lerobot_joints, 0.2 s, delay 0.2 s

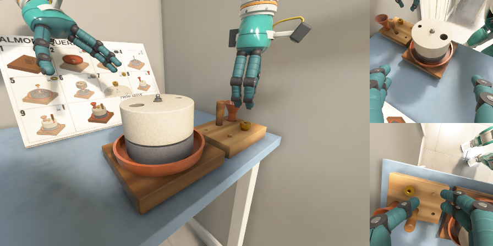R joints 107 43 -75 83 93 -91 -92, 541 -72 928, 0 -2 -100, -90 43 -1, 33, tips 0 -28 145, 12 22 146, -12 22 146. L joints 70 63 -21 75 -67 105 -165, 519 267 994, -17 -65 -74, -97 26 -1, 126, tips 0 76 146, 12 -74 147, -12 -75 146. Torso joints 432. Base. Head 8 22. Camera 195 13 1006, 92 13 -37, 14 -99 0
{"right_j1.pos": 106.9, "right_j2.pos": 43.3, "right_j3.pos": -75.0, "right_j4.pos": 83.2, "right_j5.pos": 93.4, "right_j6.pos": -90.6, "right_j7.pos": -91.7, "right_grip.pos": 26, "right_thumb_x.pos": 0.0, "right_thumb_y.pos": -28.0, "right_thumb_z.pos": 144.6, "right_index_x.pos": 11.5, "right_index_y.pos": 22.5, "right_index_z.pos": 145.5, "right_middle_x.pos": -11.5, "right_middle_y.pos": 22.3, "right_middle_z.pos": 145.6, "left_j1.pos": 69.8, "left_j2.pos": 63.5, "left_j3.pos": -21.4, "left_j4.pos": 74.8, "left_j5.pos": -67.3, "left_j6.pos": 104.9, "left_j7.pos": -164.8, "left_grip.pos": 100, "left_thumb_x.pos": 0.0, "left_thumb_y.pos": 75.6, "left_thumb_z.pos": 145.6, "left_index_x.pos": 11.5, "left_index_y.pos": -74.0, "left_index_z.pos": 146.7, "left_middle_x.pos": -11.5, "left_middle_y.pos": -74.5, "left_middle_z.pos": 146.2, "t1.pos": 432.3, "forward.pos": 0.0, "left.pos": 0.0, "turn_left.pos": 0.0, "pan.pos": 7.9, "tilt.pos": 21.9}

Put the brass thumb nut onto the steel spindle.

{"right_j1.pos": 104.4, "right_j2.pos": 40.7, "right_j3.pos": -75.2, "right_j4.pos": 72.2, "right_j5.pos": 91.4, "right_j6.pos": -88.2, "right_j7.pos": -105.1, "right_grip.pos": 30, "right_thumb_x.pos": 0.0, "right_thumb_y.pos": -28.0, "right_thumb_z.pos": 145.4, "right_index_x.pos": 11.5, "right_index_y.pos": 26.8, "right_index_z.pos": 146.1, "right_middle_x.pos": -11.5, "right_middle_y.pos": 26.7, "right_middle_z.pos": 146.2, "left_j1.pos": 69.8, "left_j2.pos": 63.5, "left_j3.pos": -21.4, "left_j4.pos": 74.7, "left_j5.pos": -67.3, "left_j6.pos": 104.9, "left_j7.pos": -164.8, "left_grip.pos": 100, "left_thumb_x.pos": 0.0, "left_thumb_y.pos": 75.8, "left_thumb_z.pos": 145.7, "left_index_x.pos": 11.5, "left_index_y.pos": -73.9, "left_index_z.pos": 146.8, "left_middle_x.pos": -11.5, "left_middle_y.pos": -74.4, "left_middle_z.pos": 146.3, "t1.pos": 432.3, "forward.pos": 0.1, "left.pos": 0.0, "turn_left.pos": 0.0, "pan.pos": 7.9, "tilt.pos": 21.9}
